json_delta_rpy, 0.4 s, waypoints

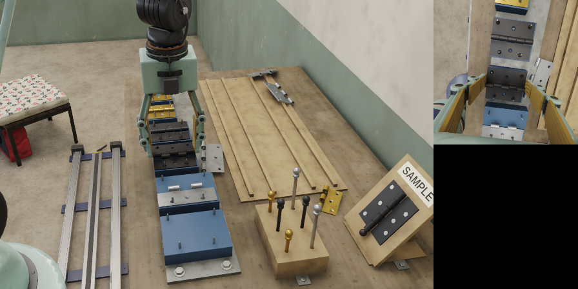R 413 -359 61, 0 0 -100, 0 -100 0, 101. Base. Camera -481 -301 659, 82 -15 -56, -18 -98 1

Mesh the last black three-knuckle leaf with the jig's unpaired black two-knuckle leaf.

{"arm": {"position": {"x": -0.2, "y": 0.0, "z": -7.8}, "rotation": {"roll": -0.1, "pitch": -0.2, "yaw": 0.0}, "grip": 0.53}}
